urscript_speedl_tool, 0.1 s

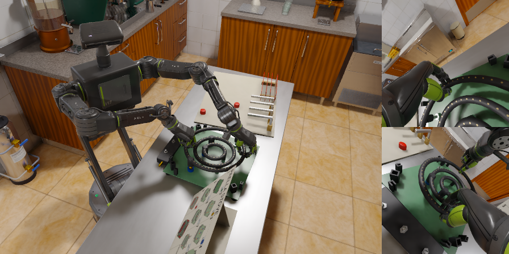R 4 951 977, 0 100 4, 99 0 -12, 13, tips 15 34 124, 23 62 125, 6 61 126, -10 43 56, -22 42 51. L 272 952 923, 1 100 4, -96 0 26, 11, tips 15 -32 124, 24 -58 125, 6 -58 125, -10 -43 56, -22 -41 51. Base. Camera 1948, 2 65 76, 100 -3 0

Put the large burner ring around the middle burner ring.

speedl(in_tool([0.002, -0.002, 0.022, 0.00, 0.00, 0.00]), a=5) # right
rq_move(255) # right
set_thumb([0.000, 0.000, 0.000]) # right
set_index([0.000, 0.000, 0.000]) # right
set_middle([0.000, 0.000, 0.000]) # right
set_ring([0.000, 0.000, 0.000]) # right
set_little([0.000, 0.000, 0.000]) # right
speedl(in_tool([-0.008, -0.001, 0.024, 0.00, 0.00, 0.00]), a=5) # left
rq_move(255) # left
set_thumb([0.000, 0.000, 0.000]) # left
set_index([0.000, 0.000, 0.000]) # left
set_middle([0.000, 0.000, 0.000]) # left
set_ring([0.000, 0.000, 0.000]) # left
set_little([0.000, 0.000, 0.000]) # left
set_base([0.000, 0.000, 0.00])
